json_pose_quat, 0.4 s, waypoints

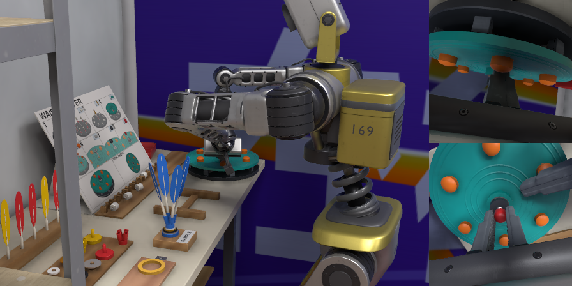R 453 -324 98, 0 0 -100, -9 100 0, 17. L 429 -275 57, 35 -72 -60, 90 43 0, 0. Base. Camera -281 1204 582, 43 -86 -28, -89 -45 1
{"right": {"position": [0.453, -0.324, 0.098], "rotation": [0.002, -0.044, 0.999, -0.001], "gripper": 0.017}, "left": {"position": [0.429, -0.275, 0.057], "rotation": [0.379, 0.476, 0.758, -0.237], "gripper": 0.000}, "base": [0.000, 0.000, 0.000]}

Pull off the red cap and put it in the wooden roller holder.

{"right": {"position": [0.454, -0.324, 0.110], "rotation": [0.000, -0.043, 0.999, 0.000], "gripper": 0.000}, "left": {"position": [0.429, -0.274, 0.048], "rotation": [0.371, 0.477, 0.762, -0.232]}}
